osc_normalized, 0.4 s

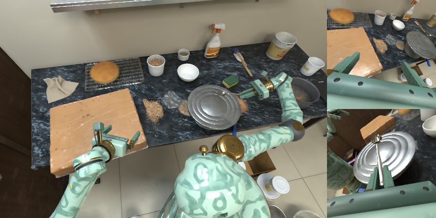R 131 -622 1045, 65 64 -41, 60 -76 -25, 12. L 465 -61 1175, 24 -78 -58, -94 -34 7, 110. Camera 189 89 1779, 29 -46 -84, -83 -56 2

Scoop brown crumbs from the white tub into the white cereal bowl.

[0.555, 0.055, 0.104, -0.057, -0.037, -0.120, 1.00, 0.000, 0.000, 0.000, 0.000, 0.000, 0.000, -1.00]
